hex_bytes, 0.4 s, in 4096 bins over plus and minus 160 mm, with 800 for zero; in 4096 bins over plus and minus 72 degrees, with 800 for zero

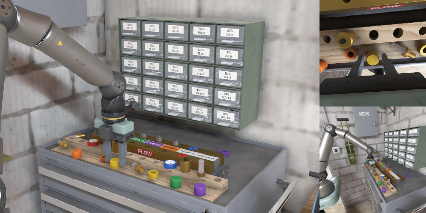R -130 471 1064, 0 100 0, 83 0 -56, 44. Camera 493, 0 28 96, 100 0 0

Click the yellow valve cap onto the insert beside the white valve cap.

7FF7FF86B8008008009A0
